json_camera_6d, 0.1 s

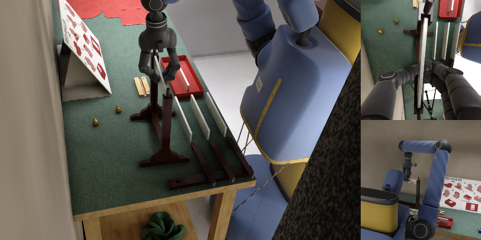R -63 -137 1241, 2 73 69, 98 -17 14, 2, tips 0 -12 176, 15 12 177, -15 12 178. Base. Camera 1010, 6 -74 -67
{"arm": {"position": [-0.063, -0.137, 1.241], "rotation": [-0.219, -0.666, 0.713, 0.975, -0.167, 0.143], "gripper": 0.002, "thumb": [0.000, -0.012, 0.176], "index": [0.015, 0.012, 0.177], "middle": [-0.015, 0.012, 0.178]}, "base": [0.000, 0.000, 0.000]}

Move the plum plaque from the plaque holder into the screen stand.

{"arm": {"position": [-0.063, -0.135, 1.242], "rotation": [-0.219, -0.667, 0.713, 0.975, -0.168, 0.143], "gripper": 0.000, "thumb": [0.000, 0.012, 0.163], "index": [0.015, -0.007, 0.168], "middle": [-0.015, -0.007, 0.169]}, "base": [0.000, 0.000, 0.000]}
